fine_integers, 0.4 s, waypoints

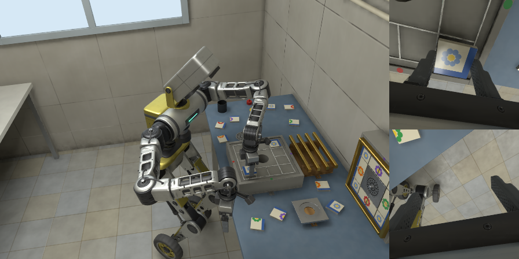R 467 -327 156, 0 0 -100, 33 -94 0, 110. L 416 -19 112, 0 0 -100, 64 -77 0, 55. Base. Camera 828 -993 1161, -46 64 -61, 84 53 -8
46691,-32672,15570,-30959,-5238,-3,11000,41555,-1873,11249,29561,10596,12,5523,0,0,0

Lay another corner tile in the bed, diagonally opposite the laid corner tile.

46688,-32674,15576,-30962,-5236,-3,11000,41397,-1843,10098,29571,10583,6,4518,1,3,2
